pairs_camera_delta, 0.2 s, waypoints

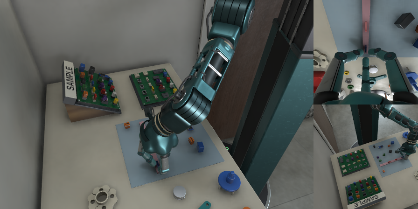R 6 165 669, 1 74 67, 98 13 -16, 15, tips 0 -16 153, 14 8 153, -14 8 152. Base. Camera 1370, 0 -74 -67

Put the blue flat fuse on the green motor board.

position x=+0 y=+9 z=+7 rotation rx=-0.1 ry=-0.1 rz=+0.1 thumb thumb_x=+0 thumb_y=+0 thumb_z=+0 index index_x=+0 index_y=+0 index_z=+0 middle middle_x=+0 middle_y=+0 middle_z=+0 | base forward=+0 left=+0 turn_left=+0.0
